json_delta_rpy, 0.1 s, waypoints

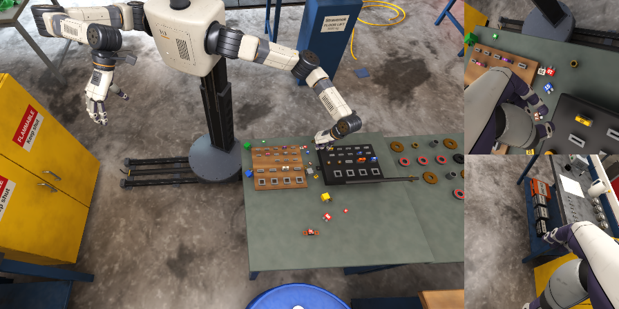R 521 19 1380, 0 0 -100, 100 0 0, 96, tips 15 -12 123, 21 106 124, 4 106 125, -13 107 122, -28 104 102. L 76 711 973, 8 29 -95, 10 95 30, 3, tips 15 -34 125, 16 -60 126, 6 -43 74, -10 -40 66, -21 -39 59. Base. Camera 825 645 2019, -43 -26 -86, -46 89 -4

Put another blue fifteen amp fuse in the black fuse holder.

{"right": {"position": {"x": 0.0, "y": -0.1, "z": -0.5}}, "left": {"position": {"x": 11.4, "y": -22.2, "z": -5.0}, "rotation": {"roll": 5.3, "pitch": 12.7, "yaw": -26.1}, "grip": 0.02, "thumb": {"thumb_x": -0.2, "thumb_y": 0.3, "thumb_z": 0.0}, "index": {"index_x": -0.6, "index_y": -0.7, "index_z": -0.1}, "middle": {"middle_x": -0.1, "middle_y": 0.7, "middle_z": 0.5}, "ring": {"ring_x": -0.1, "ring_y": 0.0, "ring_z": -0.4}, "little": {"little_x": 0.2, "little_y": 0.0, "little_z": 0.0}}, "base": {"forward": -0.2, "left": 0.3, "turn_left": 0.0}}
